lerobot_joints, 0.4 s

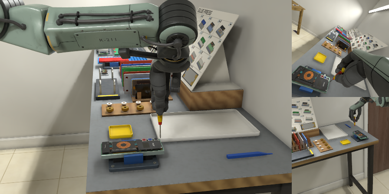R joints 35 35 58 42 -95 -89, 634 -219 144, 4 8 -100, 54 84 9, 1, tips 22 45 148, 31 66 150, 8 62 149, -14 51 70. Torso joints 824. Base. Camera 245 -787 425, 49 80 -35, 85 -52 0
{"j1.pos": 35.3, "j2.pos": 35.1, "j3.pos": 58.4, "j4.pos": 42.2, "j5.pos": -94.9, "j6.pos": -88.9, "grip.pos": 1, "thumb_x.pos": 21.5, "thumb_y.pos": 44.5, "thumb_z.pos": 148.4, "index_x.pos": 31.3, "index_y.pos": 66.3, "index_z.pos": 150.3, "middle_x.pos": 7.9, "middle_y.pos": 62.3, "middle_z.pos": 148.8, "ring_x.pos": -13.5, "ring_y.pos": 50.8, "ring_z.pos": 70.4, "t1.pos": 824.2, "forward.pos": 0.0, "left.pos": 0.0, "turn_left.pos": 0.0}

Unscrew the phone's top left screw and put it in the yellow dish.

{"j1.pos": 34.8, "j2.pos": 22.7, "j3.pos": 79.6, "j4.pos": 37.5, "j5.pos": -82.9, "j6.pos": -61.6, "grip.pos": 0, "thumb_x.pos": 22.6, "thumb_y.pos": 50.6, "thumb_z.pos": 146.5, "index_x.pos": 29.7, "index_y.pos": 59.7, "index_z.pos": 147.8, "middle_x.pos": 8.0, "middle_y.pos": 62.0, "middle_z.pos": 148.6, "ring_x.pos": -13.5, "ring_y.pos": 51.1, "ring_z.pos": 69.1, "t1.pos": 824.2, "forward.pos": -0.1, "left.pos": 0.1, "turn_left.pos": 0.0}
